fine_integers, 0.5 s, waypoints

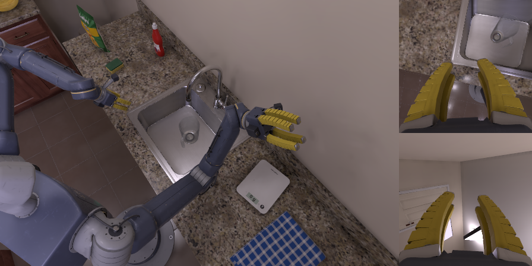R 508 -568 1467, -27 -77 58, 14 56 81, 49. L 527 157 1120, 46 -8 -88, -16 -99 1, 52. Camera 138 -477 2006, 41 23 -88, 47 -88 -1
50774,-56788,146745,9382,-1795,-2627,4891,52664,15720,112026,29952,-2399,7466,5169

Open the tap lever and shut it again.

59127,-50379,148963,2451,395,-6347,4822,52428,16837,112626,29986,-2561,7520,5104
